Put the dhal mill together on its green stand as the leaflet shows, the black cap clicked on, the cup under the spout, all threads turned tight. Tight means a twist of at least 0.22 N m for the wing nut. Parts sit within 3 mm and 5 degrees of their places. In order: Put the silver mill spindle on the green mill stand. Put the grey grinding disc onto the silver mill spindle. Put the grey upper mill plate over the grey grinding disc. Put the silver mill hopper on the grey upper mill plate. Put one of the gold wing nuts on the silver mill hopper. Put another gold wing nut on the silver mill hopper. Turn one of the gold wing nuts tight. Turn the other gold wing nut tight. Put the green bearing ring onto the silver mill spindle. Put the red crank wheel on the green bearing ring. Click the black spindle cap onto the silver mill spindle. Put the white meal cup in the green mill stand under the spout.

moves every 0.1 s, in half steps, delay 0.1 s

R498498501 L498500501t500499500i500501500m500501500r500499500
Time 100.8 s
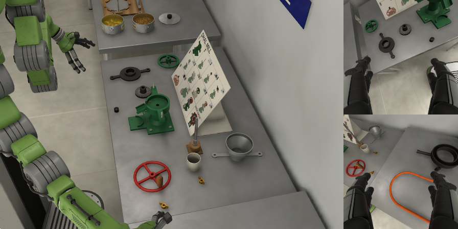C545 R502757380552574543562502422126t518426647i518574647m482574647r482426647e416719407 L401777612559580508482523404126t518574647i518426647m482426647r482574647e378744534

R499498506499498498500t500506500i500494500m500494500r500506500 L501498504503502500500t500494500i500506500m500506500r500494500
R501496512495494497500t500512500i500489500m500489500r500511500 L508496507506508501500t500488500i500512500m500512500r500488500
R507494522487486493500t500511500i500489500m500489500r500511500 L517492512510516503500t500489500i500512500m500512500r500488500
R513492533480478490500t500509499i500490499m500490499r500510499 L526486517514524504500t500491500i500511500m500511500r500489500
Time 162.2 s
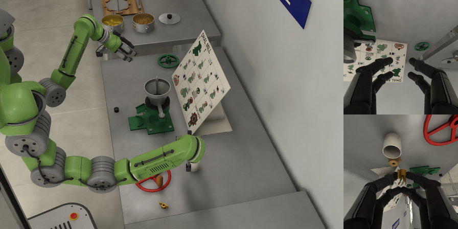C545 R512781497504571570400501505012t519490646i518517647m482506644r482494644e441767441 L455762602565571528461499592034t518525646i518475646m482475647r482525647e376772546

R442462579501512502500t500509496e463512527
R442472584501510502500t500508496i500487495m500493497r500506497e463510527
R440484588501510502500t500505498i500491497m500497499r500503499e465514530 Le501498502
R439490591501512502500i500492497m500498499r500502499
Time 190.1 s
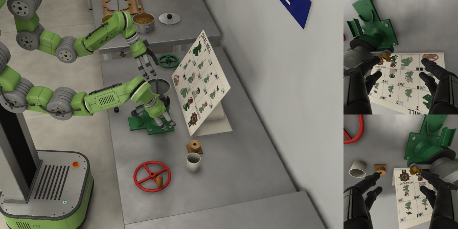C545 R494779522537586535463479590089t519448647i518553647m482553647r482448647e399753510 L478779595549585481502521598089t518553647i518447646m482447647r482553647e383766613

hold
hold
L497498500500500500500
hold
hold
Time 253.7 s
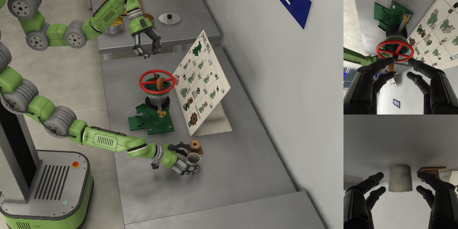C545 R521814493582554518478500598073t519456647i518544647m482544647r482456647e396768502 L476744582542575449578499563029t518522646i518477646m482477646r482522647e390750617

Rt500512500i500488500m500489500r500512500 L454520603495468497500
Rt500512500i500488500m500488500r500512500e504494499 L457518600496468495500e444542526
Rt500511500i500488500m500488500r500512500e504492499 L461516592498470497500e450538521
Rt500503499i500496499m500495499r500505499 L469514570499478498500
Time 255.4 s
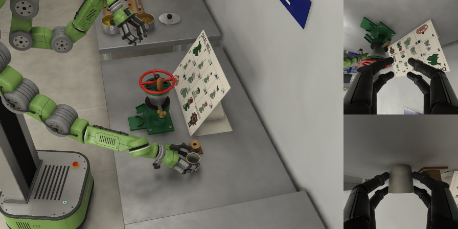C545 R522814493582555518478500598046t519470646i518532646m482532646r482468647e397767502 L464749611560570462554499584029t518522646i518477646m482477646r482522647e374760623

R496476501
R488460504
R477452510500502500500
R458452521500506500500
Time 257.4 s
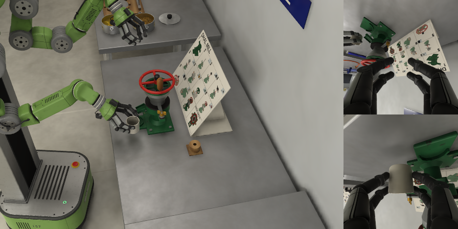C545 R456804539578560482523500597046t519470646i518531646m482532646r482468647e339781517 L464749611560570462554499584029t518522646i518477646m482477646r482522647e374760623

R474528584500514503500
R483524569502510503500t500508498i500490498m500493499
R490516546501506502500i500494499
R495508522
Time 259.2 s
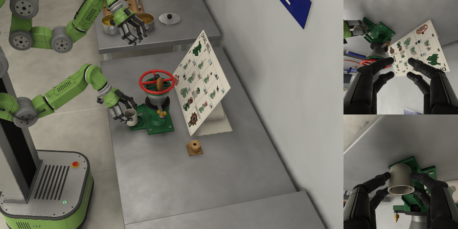C545 R455809551556581483529500596042t519472646i518529646m482531647r482472646e355778526 L464749611560570462554499584029t518522646i518477646m482477646r482522647e374760623

R505492496t499505499i500491498m500491498r500507498
hold
hold
R500494497502502499500
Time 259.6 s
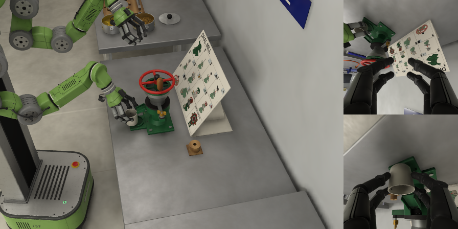C545 R456809551553583484529501596042t518472646i518529646m482530647r482472646e357777526 L464749611560570462554499584029t518522646i518477646m482477646r482522647e374760623

R499494498503502500500
R498496501504502502500
R498498501506502501500
R502500503
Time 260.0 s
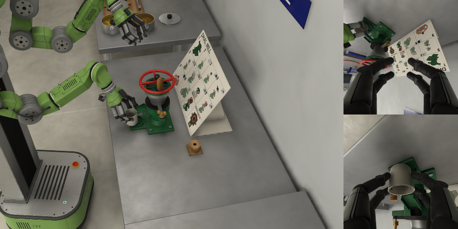C545 R455809551551584485530499596042t518472646i518529646m482530646r482472646e357777526 L464749611560570462554499584029t518522646i518477646m482477646r482522647e374760623

R507500502
R515498503501500502500
R518500504
R518500504
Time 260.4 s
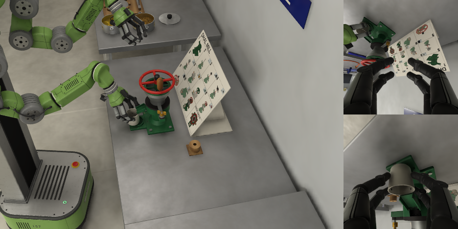C545 R459809552551585486530498595042t518472646i518529646m482530646r482472646e360776528 L464749611560570462554499584029t518522646i518477646m482477646r482522647e374760623

R512502503
R507502502 L497498500
R500504500
hold
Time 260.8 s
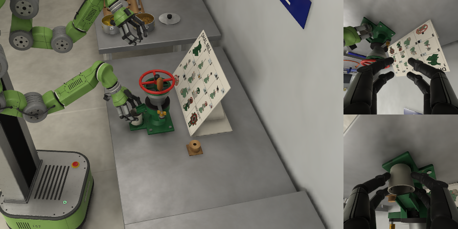C545 R461810552551585486530498595042t518472646i518529646m482530646r482472646e362776528 L464749611560570462554499584029t518522646i518477646m482477646r482522647e374760623

hold
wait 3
R497500500
hold
R497500502
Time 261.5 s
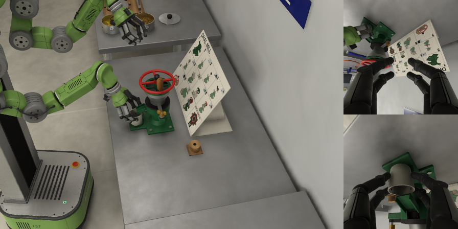C545 R460810552551585486530498595042t518472646i518529646m482530646r482472646e362776528 L464749611560570462554499584029t518522646i518477646m482477646r482522647e374760623

R498502501
hold
R499502498
hold
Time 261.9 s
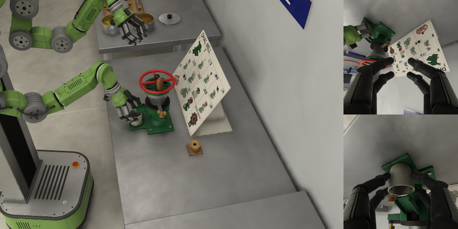C545 R460811553551585486530498595042t518472646i518529646m482530646r482472646e362776528 L464749611560570462554499584029t518522646i518477646m482477646r482522647e374760623

hold
R497498500498500501500
hold
R496498498
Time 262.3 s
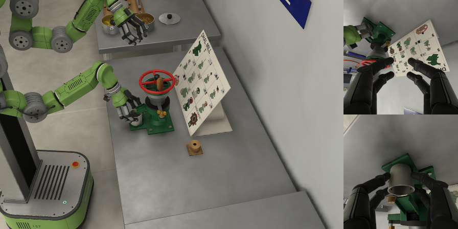C545 R460811553550585485530499595042t518472646i518529646m482530646r482472646e362776529 L464749611560570462554499584029t518522646i518477646m482477646r482522647e374760623

R498496497501500502500
hold
R499498498
R497502500498500501500
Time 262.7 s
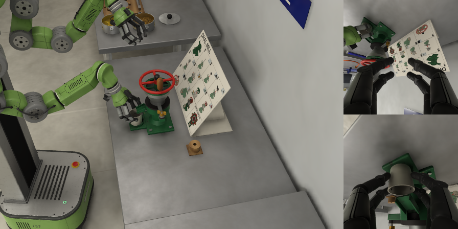C545 R460810553550586486530499595042t518472646i518529646m482530646r482472646e362776528 L464749611560570462554499584029t518522646i518477646m482477646r482522647e374760623

R497502500
hold
hold
hold
R499502498t500504499i500493498m500494499r500505499
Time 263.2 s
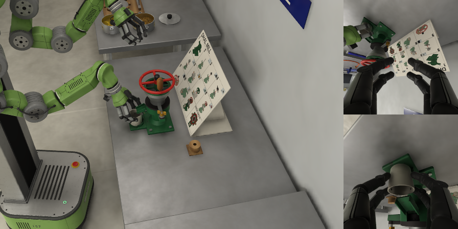C545 R460811553549586485530500595042t518472646i518529646m482530646r482471646e362776529 L464749611560570462554499584029t518522646i518477646m482477646r482522647e374760623

Rt500501500i500498500m500498500r500502500
Rt500499500i500501500m500501500r500499500
R497500500t500499500i500502500m500502500r500499500
Rt500498500i500502500m500502500r500498500
Rt500498500i500502500m500502500r500498500
Rt500494500i500505500m500505500r500494500
Rt500490500i500510500m500510500r500490500
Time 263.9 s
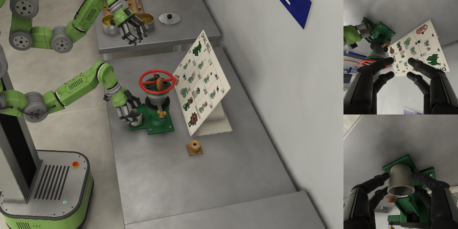C545 R460811553549586485530500595049t518468646i518533646m482533646r482468646e362776529 L464749611560570462554499584029t518522646i518477646m482477646r482522647e374760623

Rt500491500
hold
hold
Rr500498500
hold
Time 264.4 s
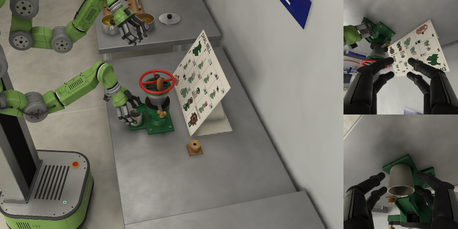C545 R460811553549586485530500595066t518459646i518541646m482542646r482458646e362776529 L464749611560570462554499584029t518522646i518477646m482477646r482522647e374760623

hold
R488496501
R478490505
R462484510
R450476514
R446462515
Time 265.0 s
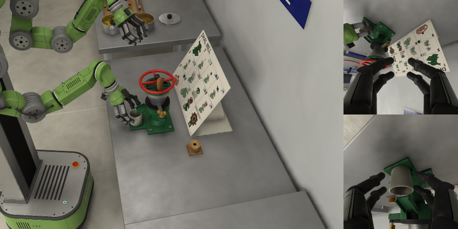C545 R455809554549586485530499595066t518459646i518541646m482542646r482458646e358776528 L464749611560570462554499584029t518522646i518477646m482477646r482522647e374760623

R449450510
R465442492
R482440468
R501444436
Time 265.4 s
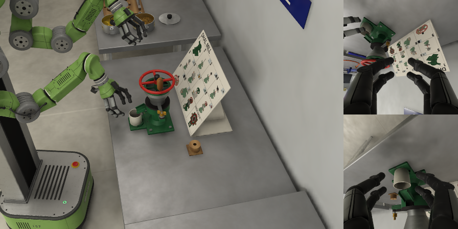C545 R446797553550586485530499596066t518459646i518541646m482542646r482458646e354774526 L464749611560570462554499584029t518522646i518477646m482477646r482522647e374760623

R510454413
R518462400
R519466404
R515472425
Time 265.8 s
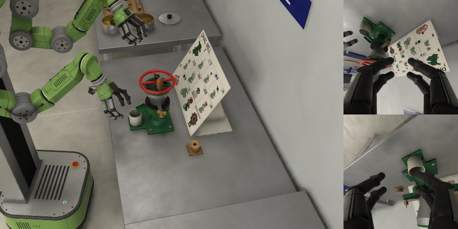C545 R449789535549586486529499596066t518459646i518541646m482542646r482458646e354772523 L464749611560570462554499584029t518522646i518477646m482477646r482522647e374760623

R509480450
R503490475
hold
hold
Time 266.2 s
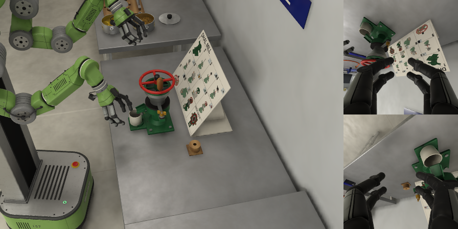C545 R451786528549586485530499596067t518459646i518541646m482542646r482458646e355771522 L464749611560570462554499584029t518522646i518477646m482477646r482522647e374760623

hold
R494500515500498497500t500506500i500494500m500494500r500506500
R488502533499496496500t500511500i500489500m500489500r500511500
R476508557498492494500t500512500i500488500m500488500r500512500
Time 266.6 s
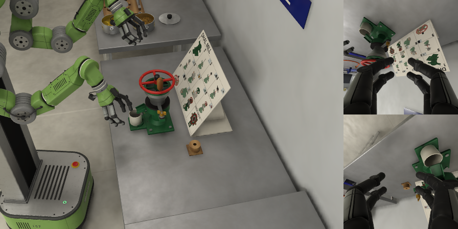C545 R450787530550585486529499596061t518462646i518539646m482539646r482461646e354772522 L464749611560570462554499584029t518522646i518477646m482477646r482522647e374760623

R470516575498488491500t500512500i500488500m500488500r500512500
R468528576498484491500t500501500i500498500m500497500r500502500
R474538567498484491500t500505499i500492498m500492498r500507499e469526494 Le500498500
R480552552498486491500t500503500i500497500m500496500r500503500
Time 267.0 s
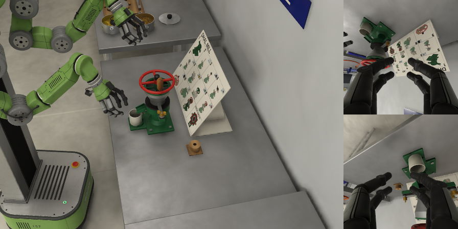C545 R445791544556582489520500598040t518472646i518528646m482528646r482471646e348775521 L464749611560570462554499584029t518522646i518477646m482477646r482522647e374760623

R485564540500486490500i500497501r500503501
R488572527500486490500t500500501i500500501r500501501
R492580519499488493500t500504500i500493499m500493499r500507499
R499570511501490494500t500501500i500499500m500499500r500501500
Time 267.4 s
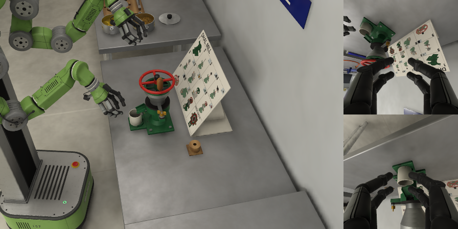C545 R443806552562578494510500599031t518476646i518523646m482523646r482476646e341780518 L464749611560570462554499584029t518522646i518477646m482477646r482522647e374760623

R509554505499492496500t500499500m500501500
R520540502r500498501
R524530501500498497500t500499500
R522518498
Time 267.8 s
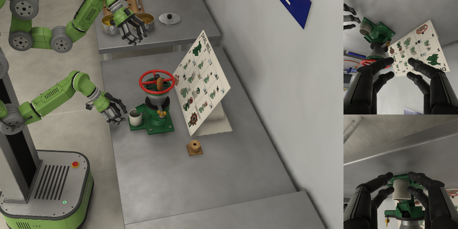C545 R446816554564577495507500600031t518476646i518523646m482523646r482476647e341783518 L464749611560570462554499584029t518522646i518477646m482477646r482522647e374760623

R513510497i500501500
hold
hold
hold
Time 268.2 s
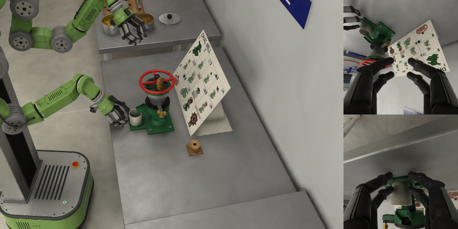C545 R448817553564576496507500600032t518476646i518524646m482524646r482476647e342783519 L464749611560570462554499584029t518522646i518477646m482477646r482522647e374760623

R502498499
R504498499
R507498499
R507498499500498500500
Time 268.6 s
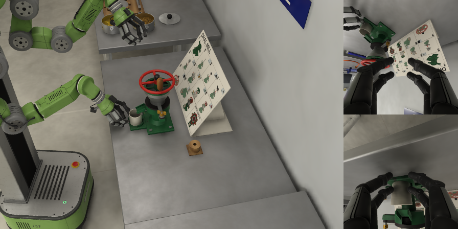C545 R449817553564576496507500600032t518476646i518524646m482524646r482476647e343783519 L464749611560570462554499584029t518522646i518477646m482477646r482522647e374760623

R506498498
R504498499
hold
hold
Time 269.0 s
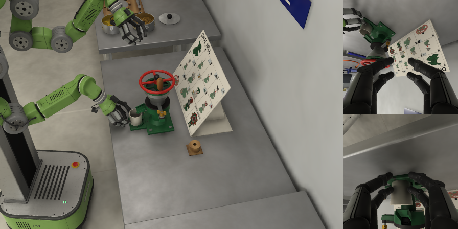C545 R451817553564576496506500600032t518476646i518524646m482524646r482476647e344783519 L464749611560570462554499584029t518522646i518477646m482477646r482522647e374760623

R499500498
hold
R496498498e499486498
R490494500e495486497
R482490499
R472482494
